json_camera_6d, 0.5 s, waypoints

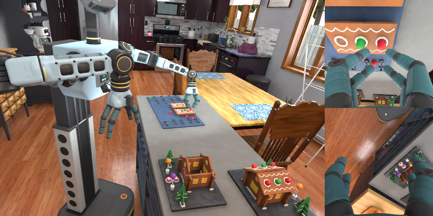R -145 59 692, -8 90 43, 60 -30 74, 112, tips 19 -66 131, 19 66 131, -19 66 131, -19 -66 131. L 205 -15 1409, -1 99 11, 96 -3 28, 27, tips 19 20 130, 19 -24 131, -19 -17 131, -19 17 131. Base. Camera 653, 8 -90 -43
{"right": {"position": [-0.145, 0.059, 0.692], "rotation": [-0.795, -0.319, 0.515, 0.601, -0.302, 0.740], "gripper": 0.112, "thumb": [0.019, -0.066, 0.131], "index": [0.019, 0.066, 0.131], "middle": [-0.019, 0.066, 0.131], "ring": [-0.019, -0.066, 0.131]}, "left": {"position": [0.205, -0.015, 1.409], "rotation": [-0.284, -0.112, 0.952, 0.959, -0.027, 0.283], "gripper": 0.027, "thumb": [0.019, 0.020, 0.130], "index": [0.019, -0.024, 0.131], "middle": [-0.019, -0.017, 0.131], "ring": [-0.019, 0.017, 0.131]}, "base": [0.000, 0.000, 0.000]}

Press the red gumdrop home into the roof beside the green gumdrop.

{"right": {"position": [-0.145, 0.059, 0.691], "rotation": [-0.795, -0.320, 0.515, 0.601, -0.303, 0.740], "gripper": 0.112, "thumb": [0.019, -0.066, 0.131], "index": [0.019, 0.066, 0.131], "middle": [-0.019, 0.066, 0.131], "ring": [-0.019, -0.066, 0.131]}, "left": {"position": [0.187, 0.000, 1.409], "rotation": [-0.289, -0.103, 0.952, 0.957, -0.036, 0.287], "gripper": 0.025, "thumb": [0.019, 0.020, 0.131], "index": [0.019, -0.021, 0.131], "middle": [-0.019, -0.020, 0.131], "ring": [-0.019, 0.020, 0.131]}, "base": [0.000, 0.000, 0.000]}
